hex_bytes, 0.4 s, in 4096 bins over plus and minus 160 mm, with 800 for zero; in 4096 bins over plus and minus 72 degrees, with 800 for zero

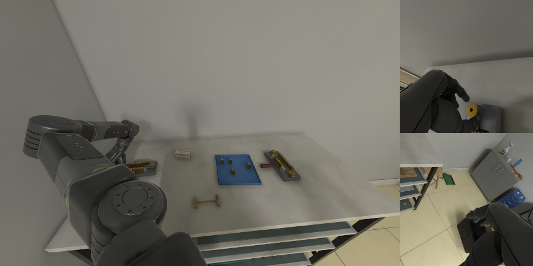R 482 263 -230, 1 100 0, 82 -1 57, 96, tips 15 -12 123, 21 106 124, 4 106 125, -13 107 122, -28 104 102. L -437 522 494, 0 100 0, 72 0 69, 18, tips 15 -24 125, 15 -69 125, 6 -44 73, -10 -40 65, -21 -40 59. Base. Head 56 32. Camera 575, -1 54 84, 100 2 0

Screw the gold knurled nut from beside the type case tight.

80080080080080080000080080080080080080080080080080080080080080080080280E8328068054ADD2380080080080080080080080180F8017FC80E800800800800800800800800
